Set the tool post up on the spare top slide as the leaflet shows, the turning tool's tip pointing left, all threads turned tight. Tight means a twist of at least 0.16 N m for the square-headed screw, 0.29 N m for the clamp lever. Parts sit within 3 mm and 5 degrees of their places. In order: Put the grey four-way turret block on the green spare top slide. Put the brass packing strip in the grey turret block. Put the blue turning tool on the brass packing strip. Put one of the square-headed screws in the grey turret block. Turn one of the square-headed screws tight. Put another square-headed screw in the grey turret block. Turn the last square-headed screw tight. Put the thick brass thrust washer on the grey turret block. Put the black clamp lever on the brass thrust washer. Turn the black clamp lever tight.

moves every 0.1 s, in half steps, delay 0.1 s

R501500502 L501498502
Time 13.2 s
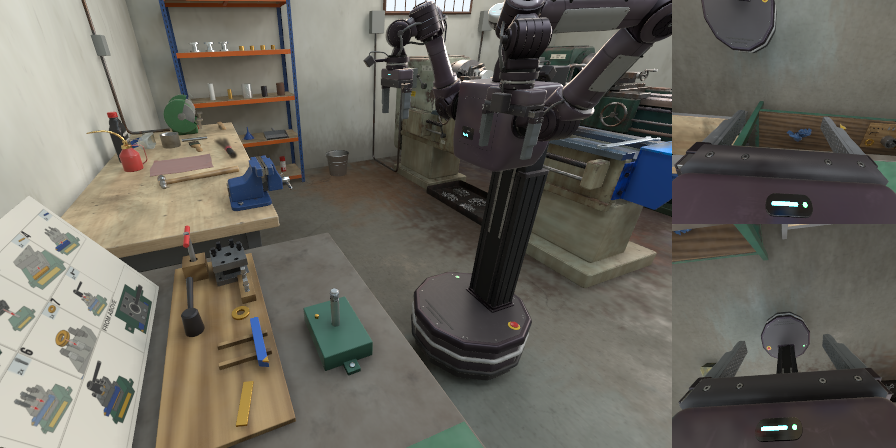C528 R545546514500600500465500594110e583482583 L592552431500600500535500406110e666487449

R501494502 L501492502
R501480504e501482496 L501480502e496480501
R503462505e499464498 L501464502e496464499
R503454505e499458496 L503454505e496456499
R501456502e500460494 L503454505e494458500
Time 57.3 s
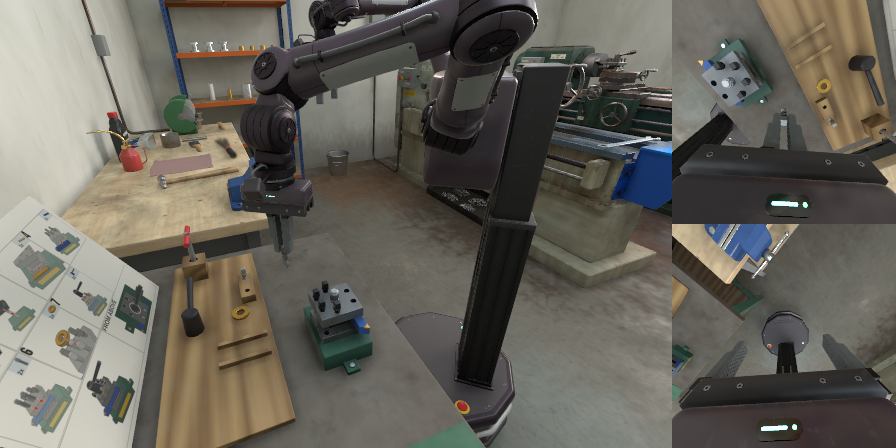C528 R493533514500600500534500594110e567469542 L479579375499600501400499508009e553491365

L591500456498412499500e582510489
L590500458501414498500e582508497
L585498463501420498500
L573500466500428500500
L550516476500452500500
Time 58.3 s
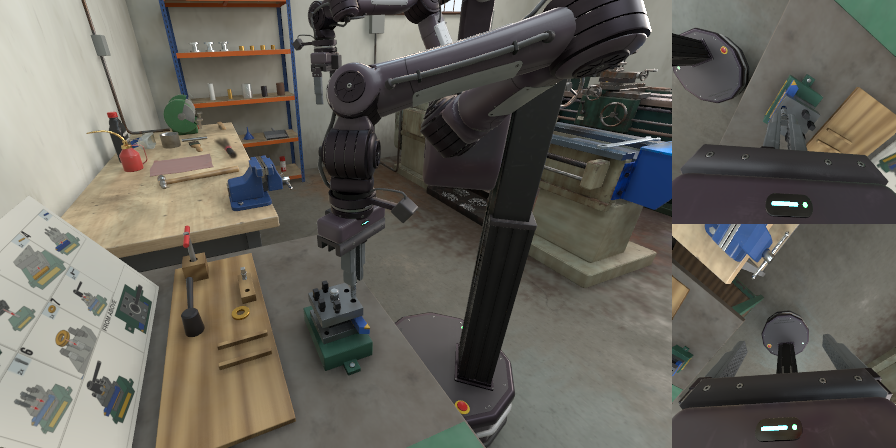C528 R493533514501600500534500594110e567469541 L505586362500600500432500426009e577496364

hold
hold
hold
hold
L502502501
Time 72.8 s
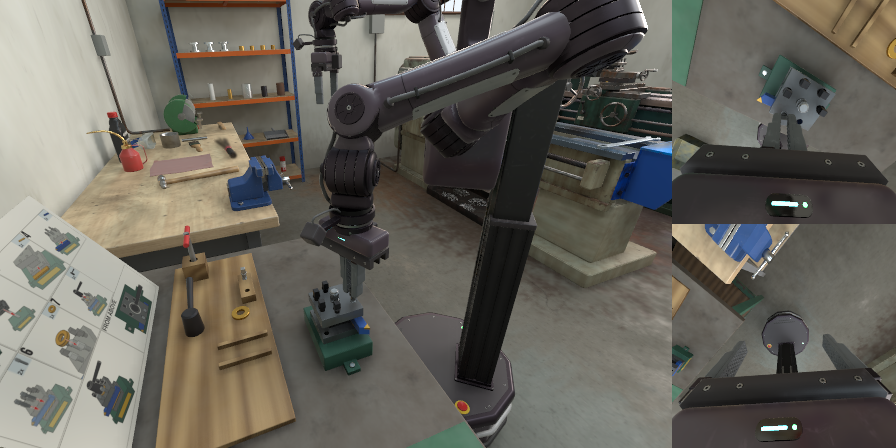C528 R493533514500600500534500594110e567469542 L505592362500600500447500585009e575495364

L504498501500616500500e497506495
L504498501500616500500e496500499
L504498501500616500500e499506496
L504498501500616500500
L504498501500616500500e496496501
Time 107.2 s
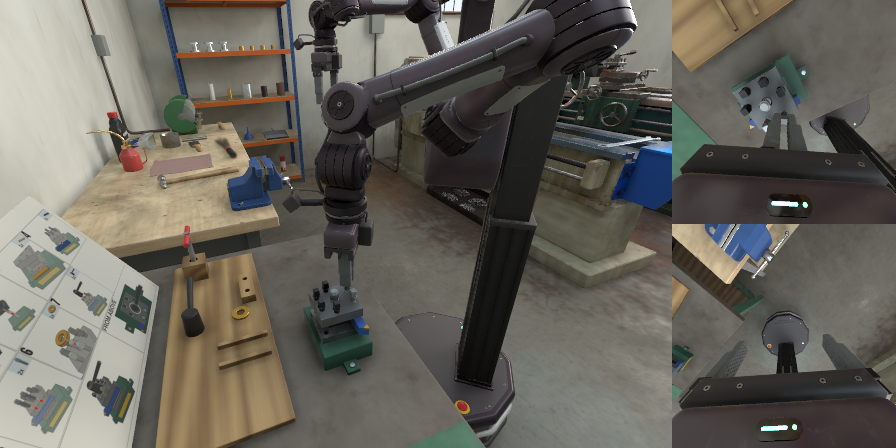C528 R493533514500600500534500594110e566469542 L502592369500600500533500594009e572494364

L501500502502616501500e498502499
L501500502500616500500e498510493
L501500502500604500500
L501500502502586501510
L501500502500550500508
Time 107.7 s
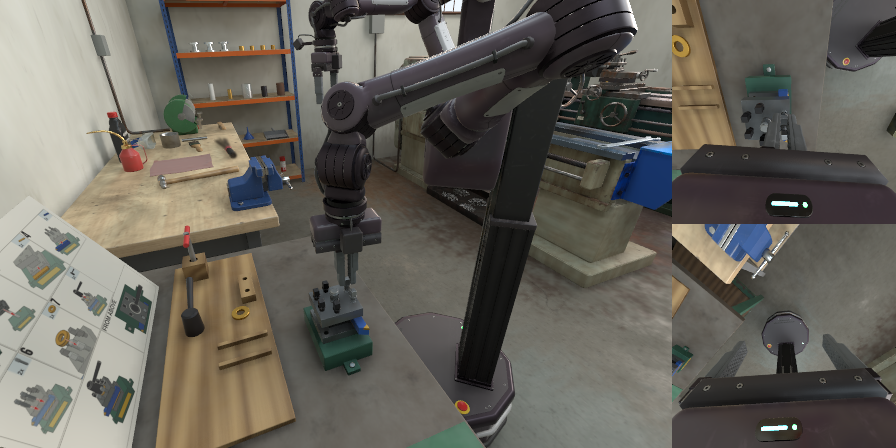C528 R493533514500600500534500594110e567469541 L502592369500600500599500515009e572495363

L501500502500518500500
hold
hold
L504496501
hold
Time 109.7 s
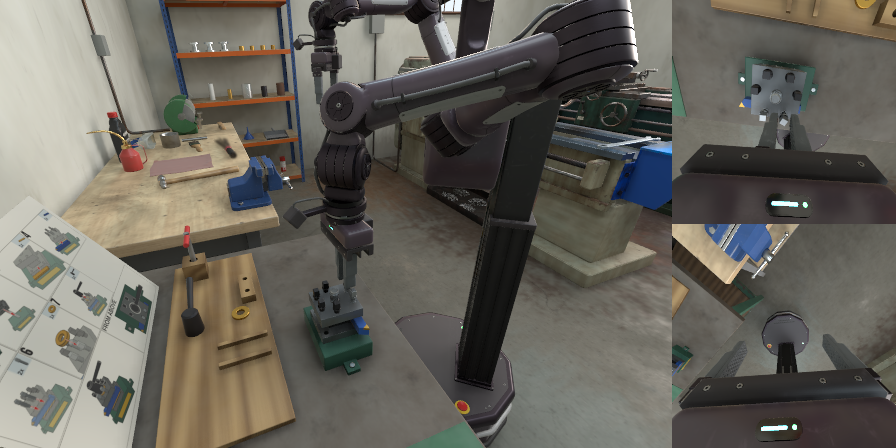C528 R493533514500600500534500594110e567469542 L502592369500600500440500580017e573501360

L504498501500384500500
L504498501500384500500e496502499
L502500501500384500500e493494502
L501498502500384500500
L503498503500384500500e497504497
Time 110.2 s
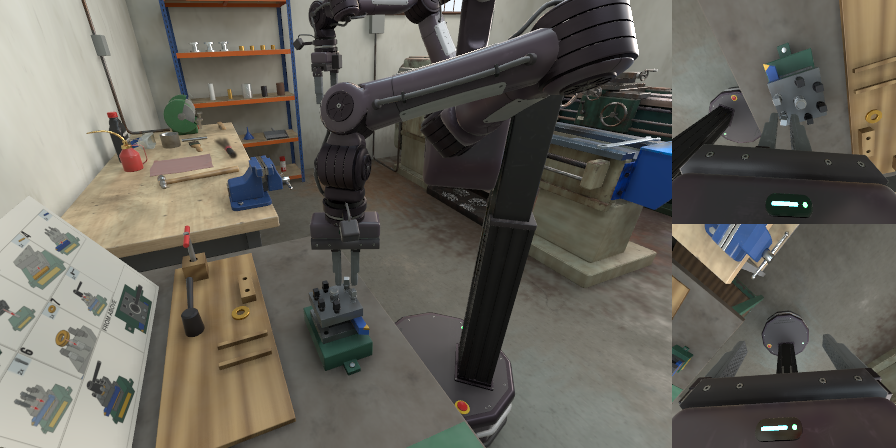C528 R493533514500600500534500594110e567469541 L502592369500600501400500492017e573500360

L502498501500384500500e495494503
L502498501500384500500
L504498501500384500500
L504498501500396500500e493494502
L502498501500414500483
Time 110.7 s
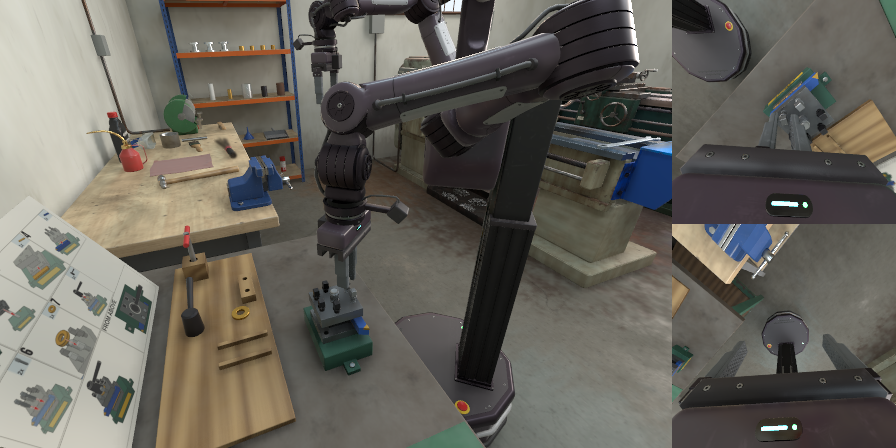C528 R493533514500600500534500594110e567469542 L502592369500600500471500404017e573500360

L501498502500450500500
L503498503500484500500
hold
L502498501
hold
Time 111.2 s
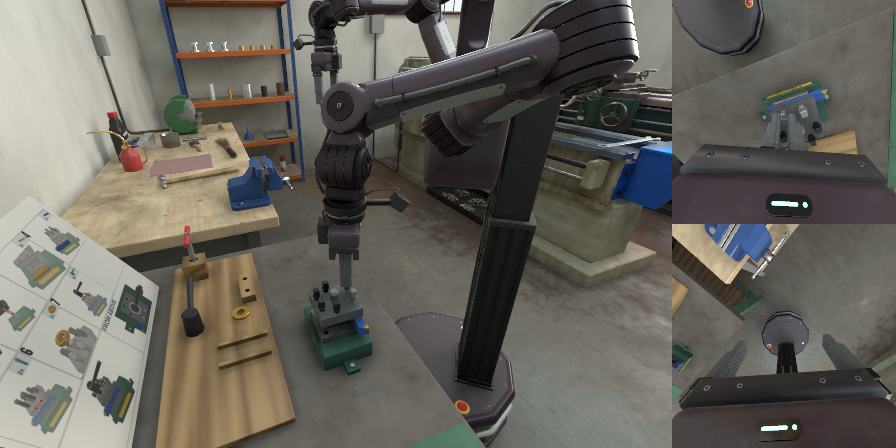C528 R493533514500600500534500594110e567469542 L502592369500600500493500400009e573501360

L502498501500506500500
L502498501500538500500
L502500501500572500500
L502500501500596500500
L502500501500610500500
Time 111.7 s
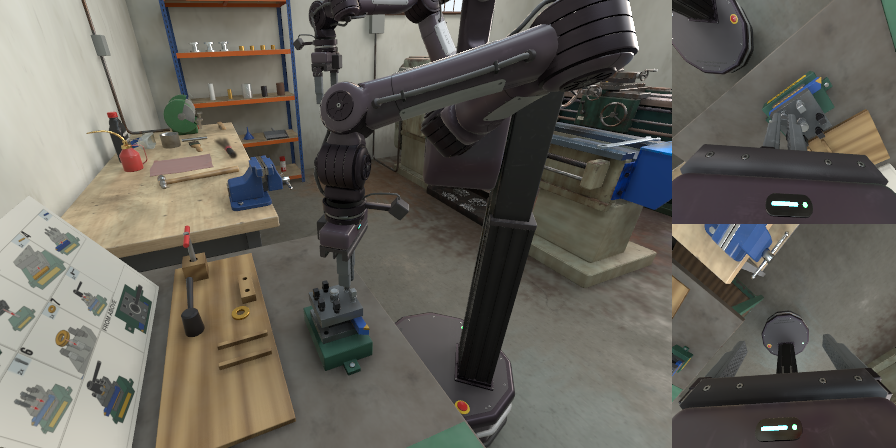C528 R493533514500600500534500594110e567469542 L502592369500600500456500410009e573499361

L502500501500616500500
L502500501499616502500
L502500501499616502500e499498502
L502500501500616500500
L502500501500616500500e496500499
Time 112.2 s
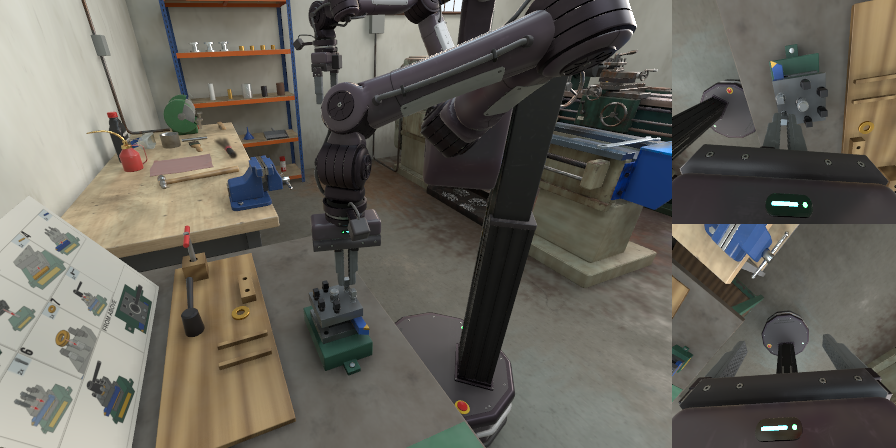C528 R493533514500600500534500594110e566469542 L502592369500600500400500500009e572495363

L502500501499616502500e500508494
L502500501499616502500
L502500501499616502500e499506498
L502500501500616500500e499508496
L502498501500616500500
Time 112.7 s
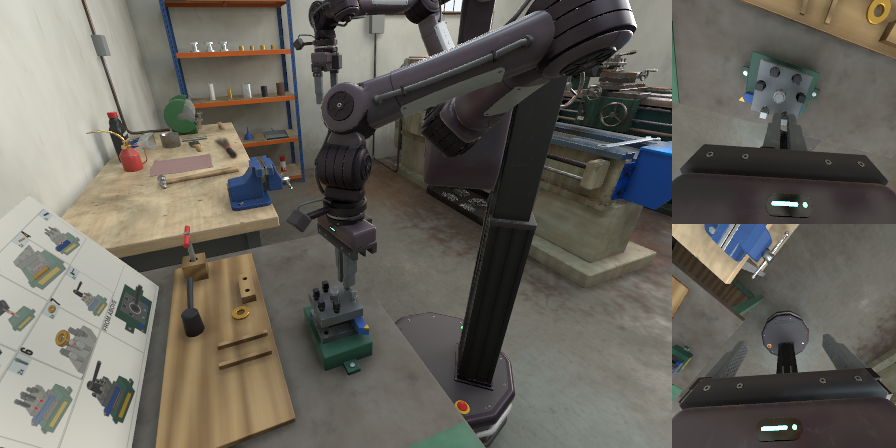C528 R493533514500600500534500594110e567469541 L502592369500600500467500594009e572495363

L502498501499618502500e499504498
L502498501499616502500
L502498501500616500500e496496501
L502498501500616500500e498508493
L502498501500616500500
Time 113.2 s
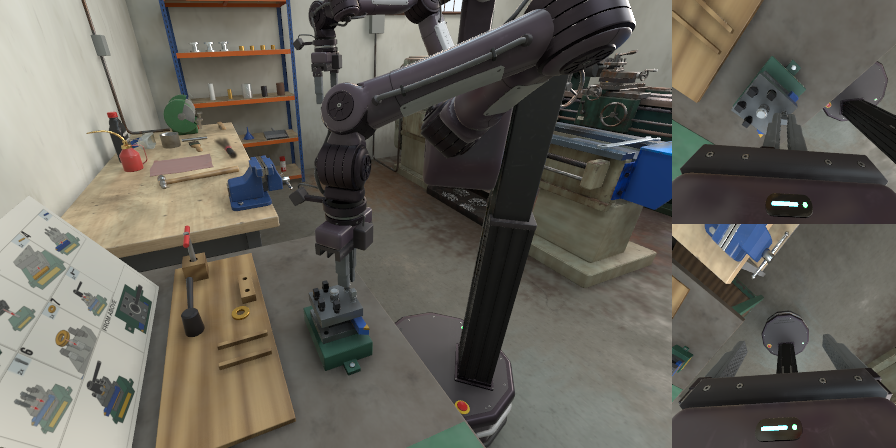C528 R493533514500600500534500594110e567469541 L502592369500600500562500578009e572495364

L502498501500616500500
L502498501500604500500
L502498501500586500510e494488507
L502498501500550500508
L502498501500516500500
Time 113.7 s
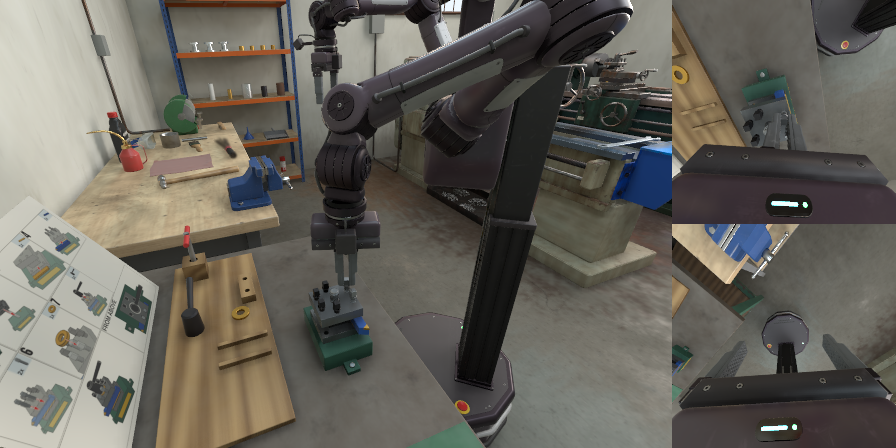C528 R493533514500600500534500594110e567469542 L502592369500600500600500494009e571492365

hold
hold
L503500503500500500500
L503500503500494500500
L504498501500464500500
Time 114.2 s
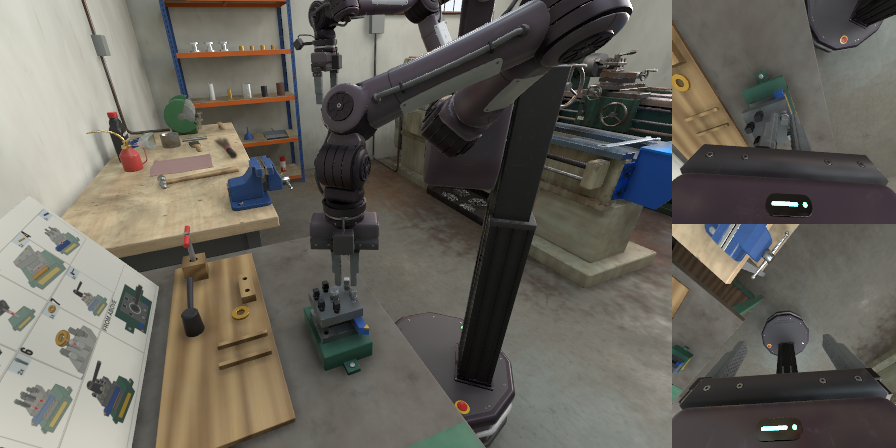C528 R493533514500600500534500594110e567469542 L502592369500600500600500493017e571492365

L504498501500428500500
L502498501500402500500
L502498501500390500500
L502498501499386502500
L504498501500384500500
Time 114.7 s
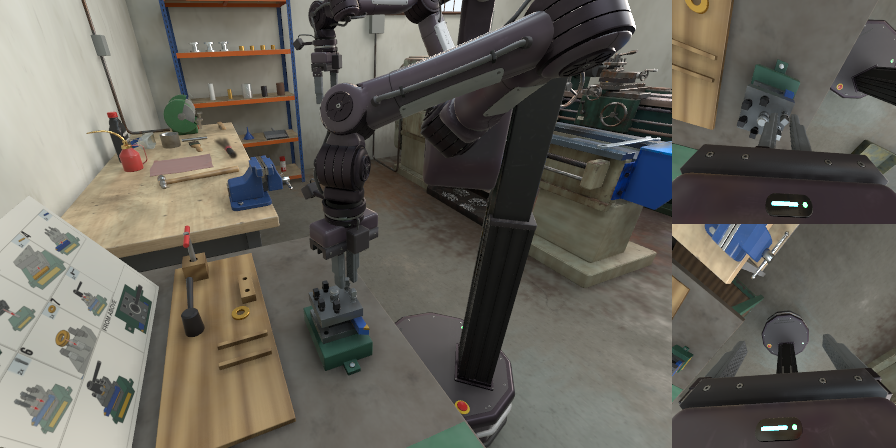C528 R493533514500600500534500594110e567469542 L502592369500600500565500576017e572496362

L503498503500382500500e500526484
L503498503500382500500
L504500501500384500500
L502498499498384499500e496500499
L502498501500384500500
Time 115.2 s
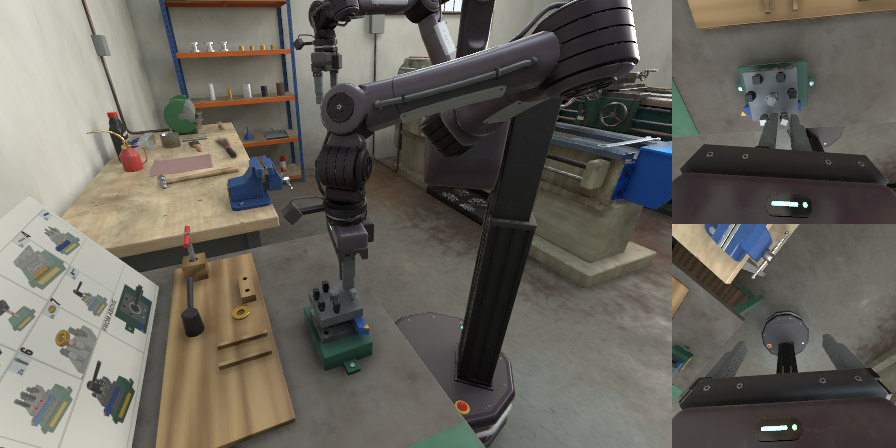C528 R493533514500600500534500594110e567469542 L502592369500600500470500595017e573501360

L501498502500384500500
L501498502500384500500e496496501
L504498501500384500500e494488507
L504498501500384500500
L502498501500384500500e496502499
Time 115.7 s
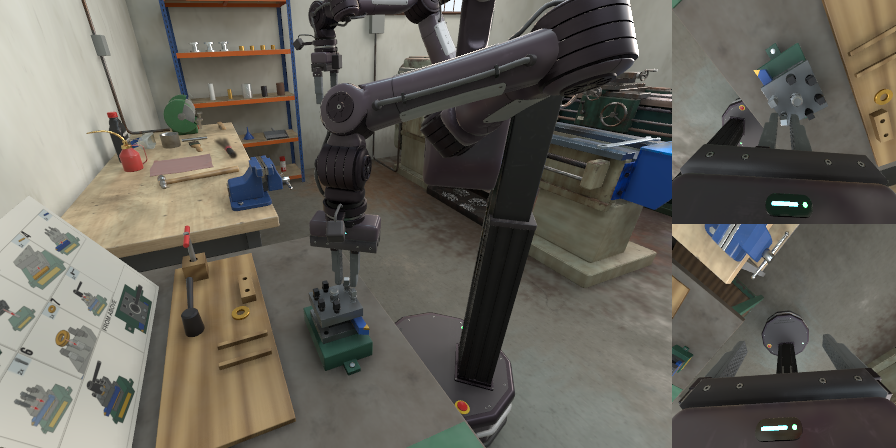C528 R493533514500600500534500594110e567469542 L502592369500600500401500514017e573500360

L502498501500384500500e493494502
L502498501500384500500
L503498503500384500500e495504497
L504498501500384500500e493494502
L502498501500396500500
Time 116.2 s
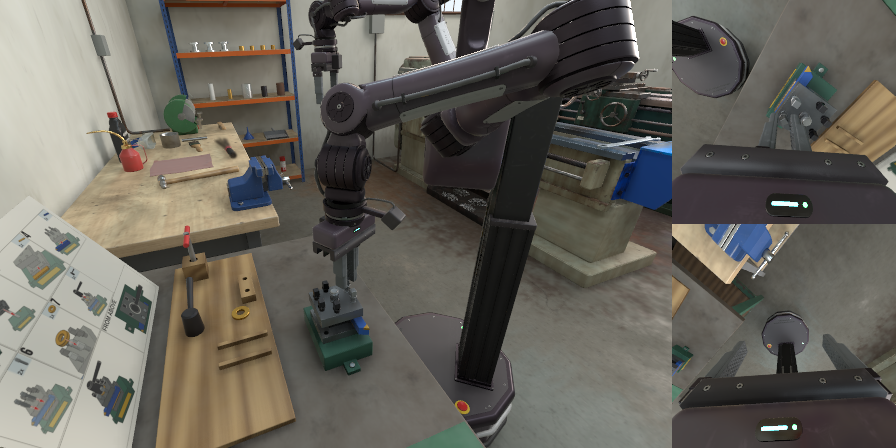C528 R493533514500600500534500594110e567469542 L502592369500600500444500417017e573501360

L501498502500414500483
L504498501500450500500
L504498501500484500500
hold
hold
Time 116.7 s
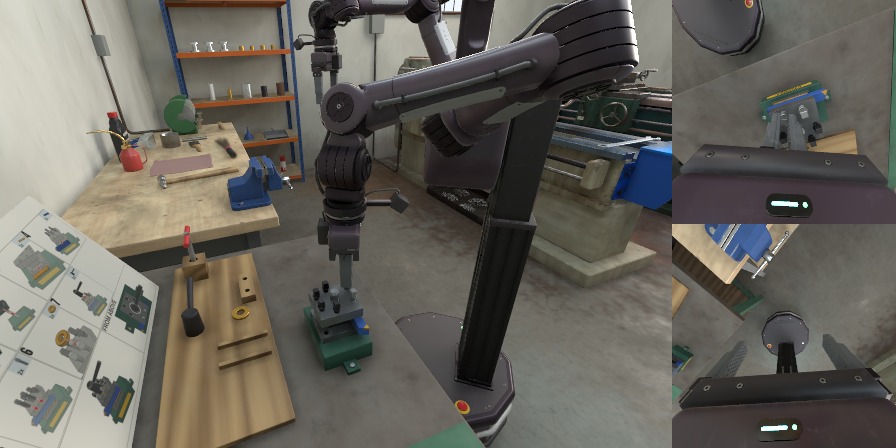C528 R493533514500600500534500594110e567469542 L502592369500600500493500400009e573502359

hold
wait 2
L502498501500538500500
L502498501500576500500
L502498501500598500500
L502498501500610500500
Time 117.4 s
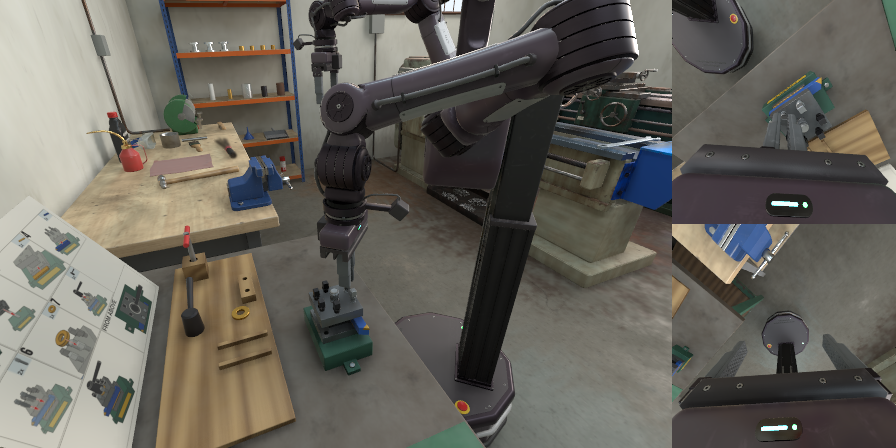C528 R493533514500600500534500594110e567469542 L502592369500600500447500416009e573499361

L502498501500616500500
L502498501499616502500
L502498501499616502500
L502498501500616500500e496502499
L502498501500616500500
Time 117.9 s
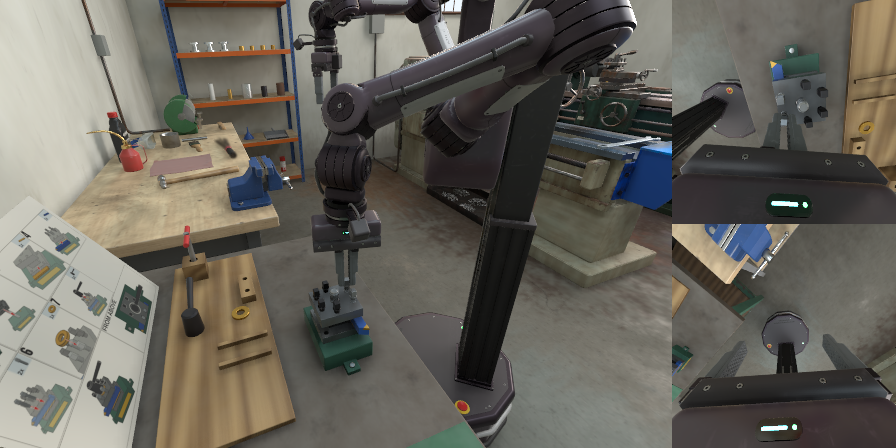C528 R493533514500600500534500594110e567469542 L502592369500600500401500511009e572495363

L502498501499616502500e498498501
L502498501499616502500e499506496
L502498501500616500500
L502498501500616500500e496498501
L502498501499616502500e499508496
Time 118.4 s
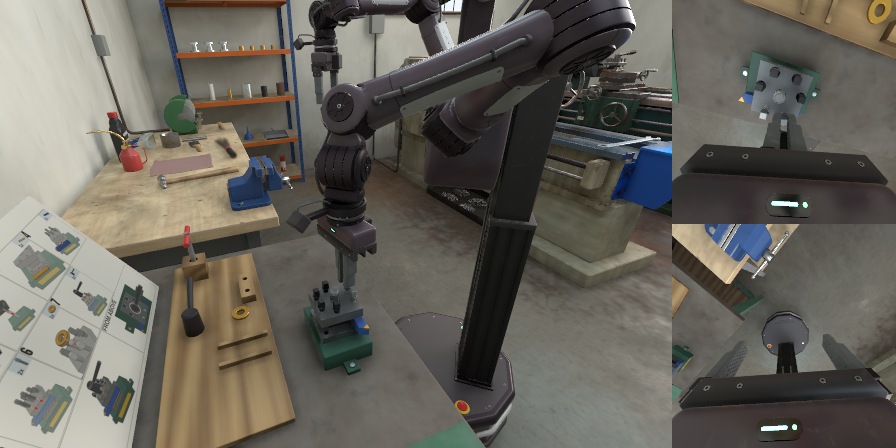C528 R493533514500600500534500594110e567469541 L502592369500600500467500594009e572495363

L502498501499618502500
L502498501500616500500e496500499
L502498501500616500500e497508495
L502498501500616500500
L502498501500616500500e497504495
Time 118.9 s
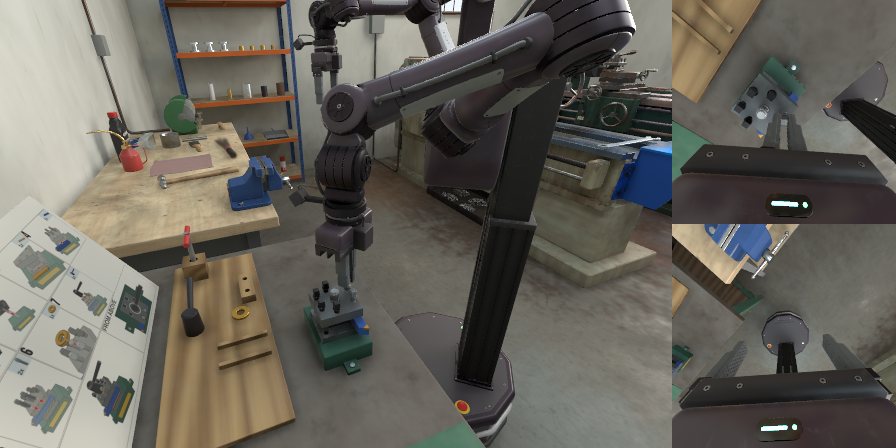C528 R493533514500600500534500594110e567469541 L502592369500600500562500578009e572495363

L502498501500614500500
L502498501500604500500e495492503
L502498501500588500510
L502498501500552500508
hold
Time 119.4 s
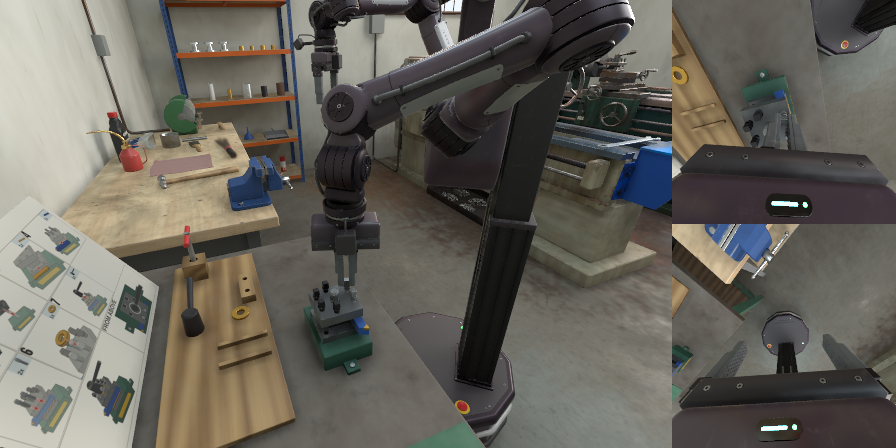C528 R493533514500600500534500594110e567469542 L502592369500600500600500493009e571493364

hold
L504498501500494500500
L504498501500462500500
L504498501500426500500
L503498503500404500500
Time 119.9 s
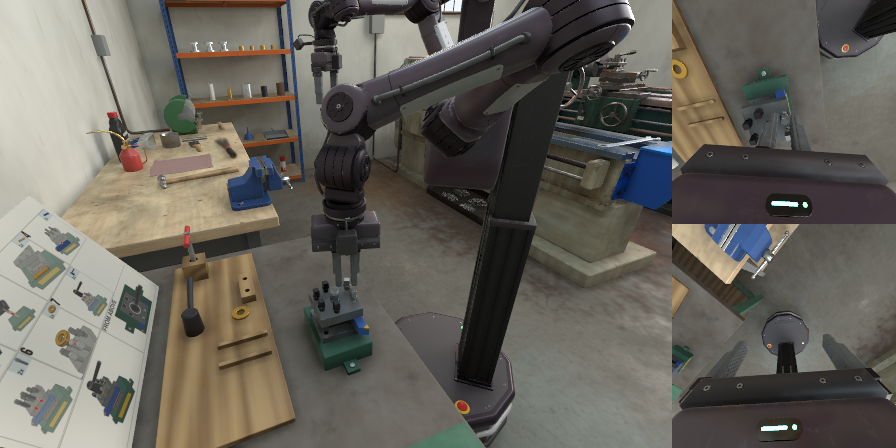C528 R493533514500600500534500594110e567469542 L502592369500600500598500522017e572495363

L503500503500390500500
L502500501499384502500
L502498501500384500500e502524486
L503498503500384500500
L504498501500384500500
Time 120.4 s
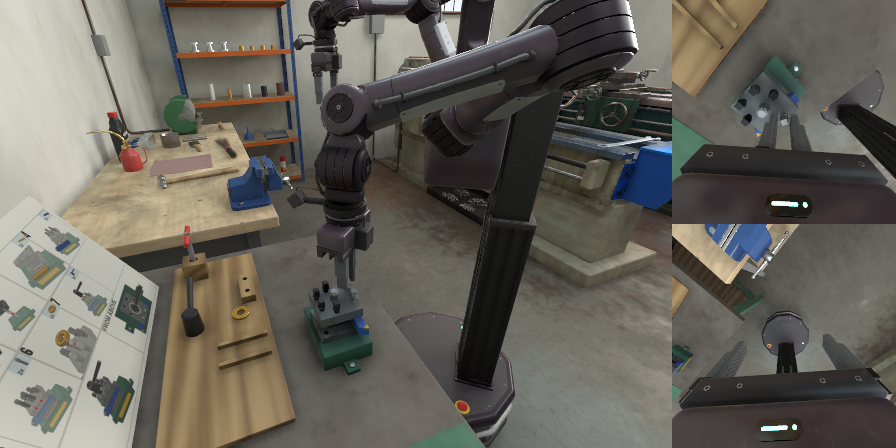C528 R493533514500600500534500594110e567469542 L502593369500600500526500597017e573500360

L502498501500384500500e496498499
L502498501500384500500
L504498501498384499500
L502498501500384500500e495496503
L501498502500382500500
